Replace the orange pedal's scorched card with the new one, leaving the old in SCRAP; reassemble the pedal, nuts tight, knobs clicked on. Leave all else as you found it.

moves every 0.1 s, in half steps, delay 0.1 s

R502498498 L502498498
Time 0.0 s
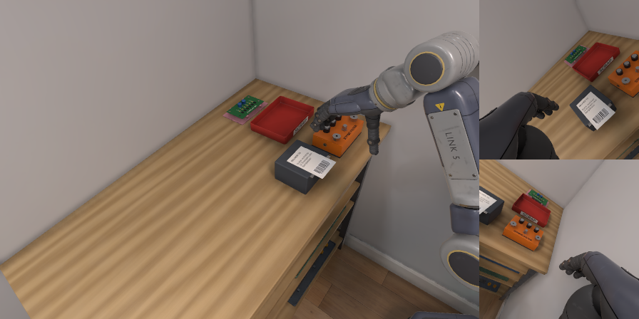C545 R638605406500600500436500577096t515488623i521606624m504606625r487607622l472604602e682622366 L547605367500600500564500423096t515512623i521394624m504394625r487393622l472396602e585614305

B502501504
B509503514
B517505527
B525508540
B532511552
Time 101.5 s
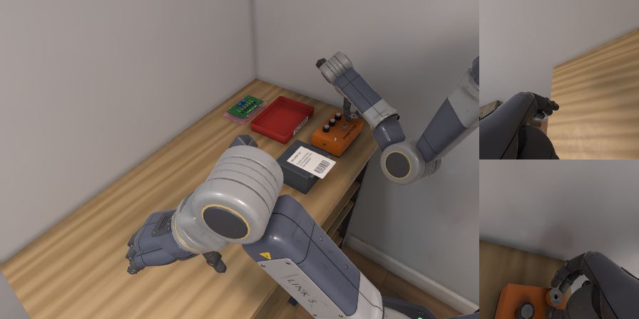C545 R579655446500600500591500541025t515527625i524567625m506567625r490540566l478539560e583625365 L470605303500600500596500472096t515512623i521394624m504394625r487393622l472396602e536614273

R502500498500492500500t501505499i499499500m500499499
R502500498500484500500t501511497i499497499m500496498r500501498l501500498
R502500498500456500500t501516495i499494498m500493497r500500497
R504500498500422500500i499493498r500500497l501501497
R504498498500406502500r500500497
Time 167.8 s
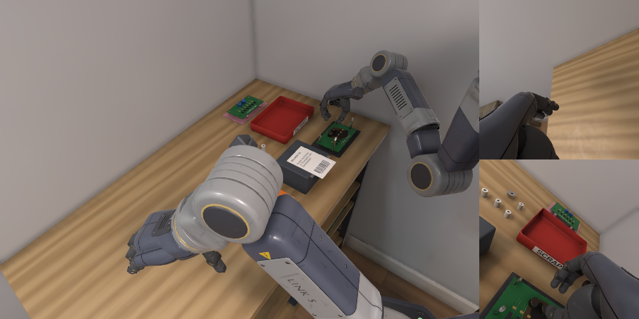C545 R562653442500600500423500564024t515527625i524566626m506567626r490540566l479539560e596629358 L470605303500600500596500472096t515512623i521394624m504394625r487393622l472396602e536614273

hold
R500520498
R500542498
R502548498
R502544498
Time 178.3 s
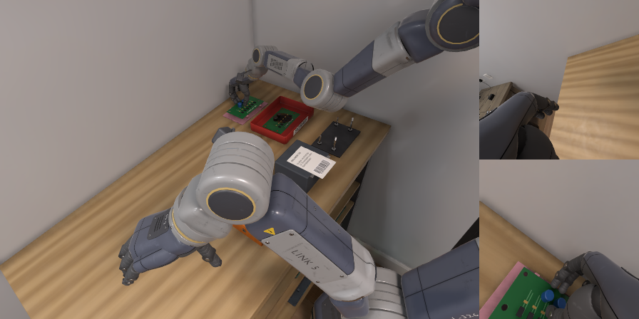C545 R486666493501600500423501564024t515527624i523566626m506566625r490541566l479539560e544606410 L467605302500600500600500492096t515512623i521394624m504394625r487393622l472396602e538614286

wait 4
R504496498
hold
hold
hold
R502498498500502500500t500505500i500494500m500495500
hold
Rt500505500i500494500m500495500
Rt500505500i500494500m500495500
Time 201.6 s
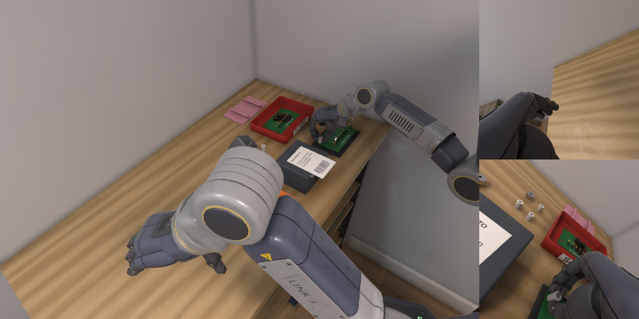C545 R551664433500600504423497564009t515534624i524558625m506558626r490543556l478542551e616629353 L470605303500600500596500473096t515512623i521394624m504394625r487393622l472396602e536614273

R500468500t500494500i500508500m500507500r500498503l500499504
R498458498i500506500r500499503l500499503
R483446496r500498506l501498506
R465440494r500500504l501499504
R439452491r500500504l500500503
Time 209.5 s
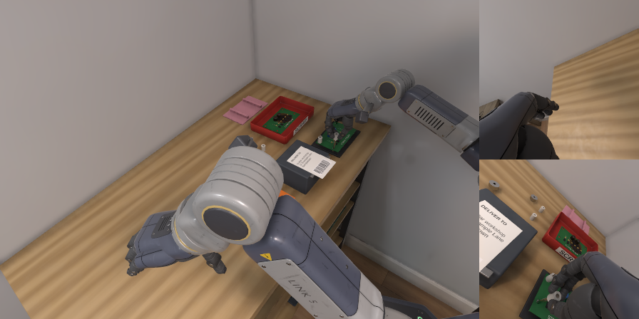C545 R561655425503600505423499564004t515536624i524556625m505554624r490543556l478542551e630626352 L470605303500600500596500473096t515512623i521394624m504394625r487393622l472396602e536614273

R502532498
R502536498
R502532498
R502524498
R502512498
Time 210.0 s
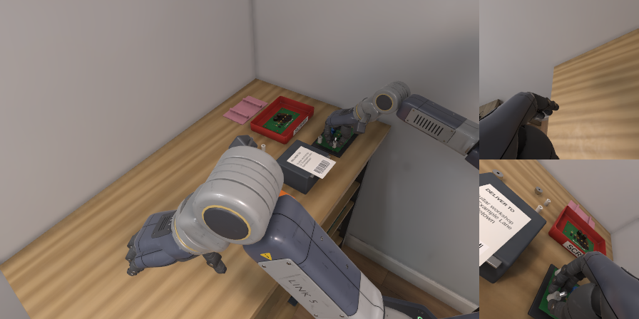C545 R561664425503600505423499564004t515536624i524556625m505554624r490543556l478542551e633625351 L470605303500600500596500473096t515512623i521394624m504394625r487393622l472396602e536614273

hold
hold
Rt500508497i499496499m500496498
Rt500503499i500499499m500499499
Rt500499500i500501500m500501500
R500496500t500498500i500502500m500502500
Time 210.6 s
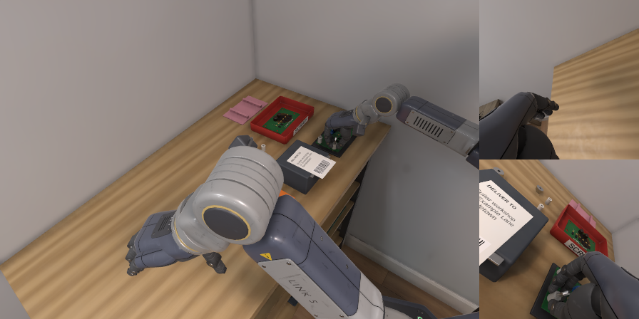C545 R561665424503600505423499564005t515536624i525556625m505555625r490543556l478542551e634625351 L470605303500600500596500473096t515512623i521394624m504394625r487393622l472396602e536614273

R500484500t500497500i500503500m500503500
R502466498t500496500i500504500m500504500
R502448498t500494500i500507500m500508500r500500503l500498504
R496438500i499506500r500499504l500499503
R471446507r500498507l501498506
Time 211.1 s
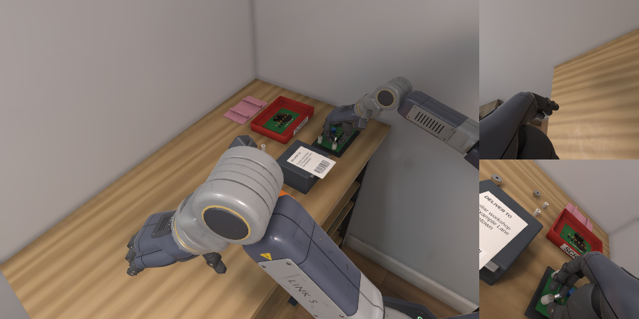C545 R561658424503600505423499564016t515531624i525562625m506561625r490543556l478541552e631626351 L470605303500600500596500473096t515512623i521394624m504394625r487393622l472396602e536614273

R441462513m501502501r500500504l501499504
R418484520498500500500r500500504l500500503
R404502523r500500502l500500502
R400510524498500502500r500500502
R402512523r500500502
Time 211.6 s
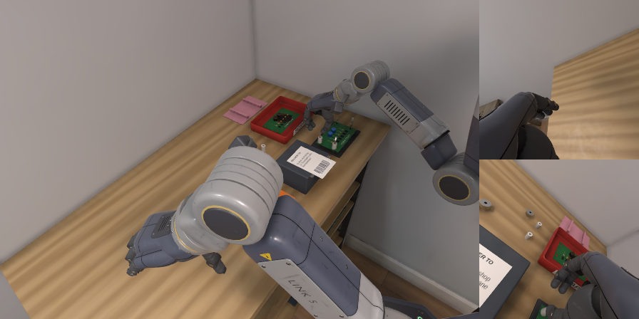C545 R543650429503600504423500564023t515528624i524566625m506566626r490541564l478539558e606630355 L469605303500600500596500473096t515512623i521394624m504394625r487393622l472396602e536614273

R404512523498502502500r500499501l501500501
R402512523498502502500r500499501
R402512523498502504500e411470516
R402514523498502504500
R404516523498500502500
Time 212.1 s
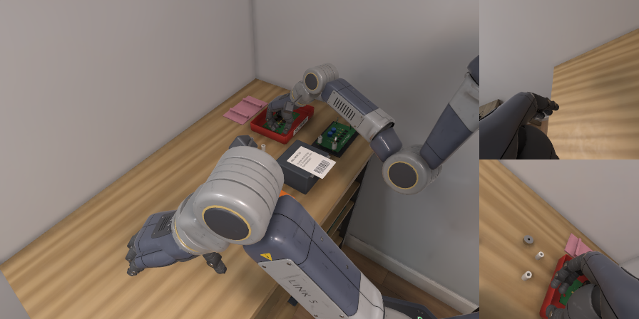C545 R516654436501600501423500564023t515528624i524566625m506566626r490540566l479539559e580624360 L470605303500600500596500473096t515512623i521394624m504394625r487393622l472396602e536614273

R410518522
R430520518
R453520511
R480512504
hold
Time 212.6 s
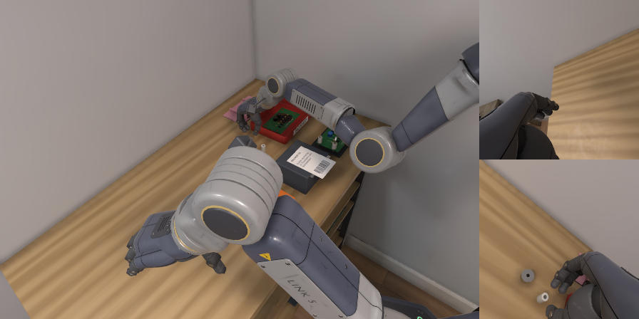C545 R494659441501600500423500564023t515528624i524566625m506566626r490540566l479539559e564615367 L469605303500600500596500473096t515512623i521394624m504394625r487393622l472396602e536614273

R504500498
R502500498
hold
R502502500
R504520500
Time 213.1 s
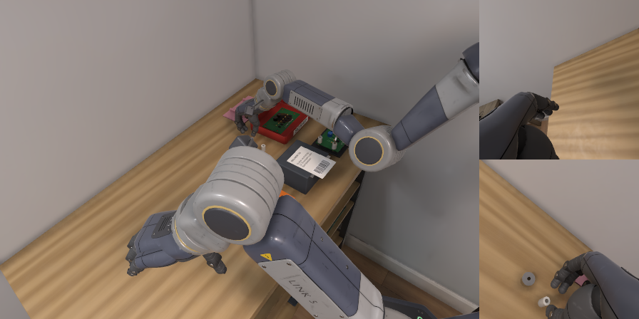C545 R493660441500600500423500564023t515528624i524566625m506566626r490540566l479539559e564615367 L470605303500600500596500473096t515512623i521394624m504394625r487393622l472396602e536614273

R504536498498502500500
R504534498
R502524498
R502516498
R502510498
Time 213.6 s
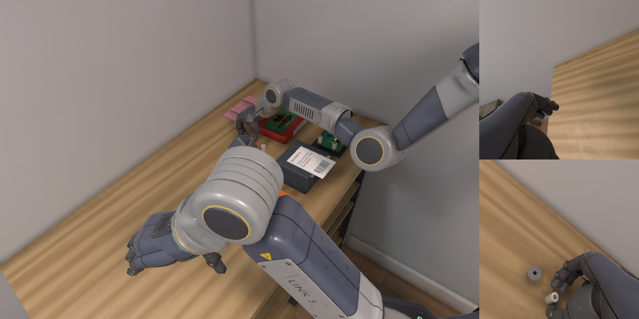C545 R493667441500600499424500565023t515528624i524566625m506566626r490540566l479539559e565616367 L470605303500600500596500473096t515512623i521394624m504394625r487393622l472396602e536614273

R502504498
hold
hold
Rt500505500i500496500m500494500
hold
Rt500505500i500496500m500494500
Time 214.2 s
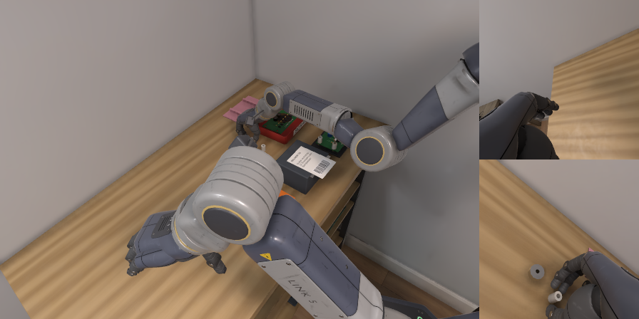C545 R493669441500600500424500565021t515529624i524565625m507565626r490540566l479539559e566616368 L470605303500600500596500473096t515512623i521394624m504394625r487393622l472396602e536614273

Rt500504500i500496500m500494500
Rt500504500i500496500m500494500
Rt500504500i500495500m500494499
Rt500499500i500495500m500499499
R502500500i500495500
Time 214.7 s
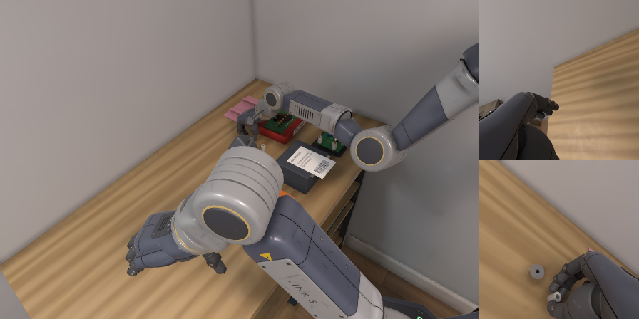C545 R493669441500600500424500565008t515534625i524558625m507556626r490540566l479539559e566616367 L470605303500600500596500473096t515512623i521394624m504394625r487393622l472396602e536614273

Ri500495500
R502498498t500505499i499500500m500498500
R502490498t501511498i499499499m499496499r500500499l500500499
R502482498t501512497i499498498m499495498r500500497l500500497
R502472498i499495498m500494497
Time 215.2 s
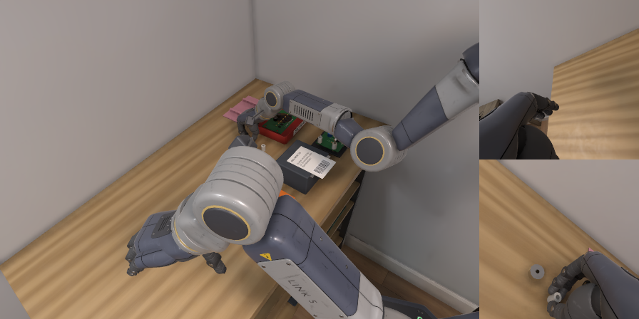C545 R493669441500600499424500565007t515534625i524555626m507556626r490540566l479539559e566616367 L470605303500600500596500473096t515512623i521394624m504394625r487393622l472396602e536614273

R506466499t500508497i499494498r500500497l501500497
R529460505r500500497
R555456510l501501498
R580468513t501510498r500500497l500500498
R594482515t501511497l500500498e535522490
